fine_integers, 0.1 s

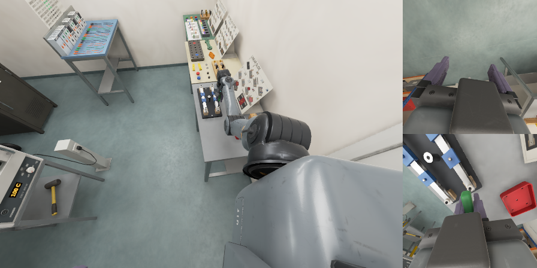R 201 -802 1010, 0 -3 -100, -100 1 0, 20. L 579 275 1051, 0 0 -100, 0 -100 0, 94. Base. Head -77 60. Camera 175 -65 1754, 11 -49 -87, -98 -22 0
20145,-80238,100996,21955,-22174,417,1970,57904,27503,105126,-31415,1,-3,9400,0,0,0,-13501,10504

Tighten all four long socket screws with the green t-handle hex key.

20167,-80335,100795,21954,-22174,418,1076,57905,27499,105127,-31416,1,-3,9400,1,-2,0,-13486,10506
